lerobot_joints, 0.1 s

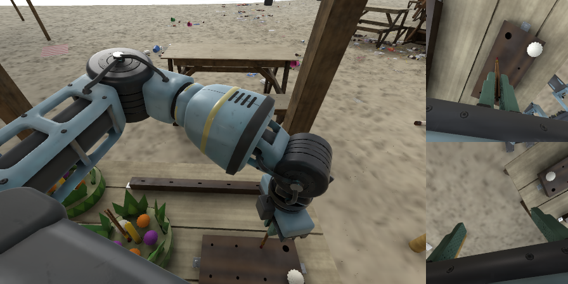R joints 9 118 31 128 -57 86 -132, 325 -327 336, 0 0 -100, 0 100 0, 110. L joints 118 10 -101 109 -85 78 39, 367 -18 158, 0 1 -100, -85 -53 -1, 9. Torso joints 465. Base. Head 23 42. Camera 153 32 569, 68 29 -67, 39 -92 0
{"right_j1.pos": 8.6, "right_j2.pos": 118.2, "right_j3.pos": 30.9, "right_j4.pos": 128.5, "right_j5.pos": -57.0, "right_j6.pos": 86.3, "right_j7.pos": -132.3, "right_grip.pos": 100, "left_j1.pos": 117.7, "left_j2.pos": 10.4, "left_j3.pos": -101.4, "left_j4.pos": 108.7, "left_j5.pos": -85.1, "left_j6.pos": 78.5, "left_j7.pos": 39.2, "left_grip.pos": 8, "t1.pos": 464.6, "forward.pos": 0.0, "left.pos": 0.0, "turn_left.pos": 0.0, "pan.pos": 22.7, "tilt.pos": 42.1}

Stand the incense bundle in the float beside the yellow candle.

{"right_j1.pos": 8.6, "right_j2.pos": 118.2, "right_j3.pos": 30.9, "right_j4.pos": 128.5, "right_j5.pos": -57.0, "right_j6.pos": 86.2, "right_j7.pos": -132.3, "right_grip.pos": 100, "left_j1.pos": 118.1, "left_j2.pos": 10.5, "left_j3.pos": -101.0, "left_j4.pos": 108.7, "left_j5.pos": -84.7, "left_j6.pos": 78.8, "left_j7.pos": 39.1, "left_grip.pos": 6, "t1.pos": 464.6, "forward.pos": 0.0, "left.pos": 0.0, "turn_left.pos": 0.0, "pan.pos": 22.7, "tilt.pos": 42.1}
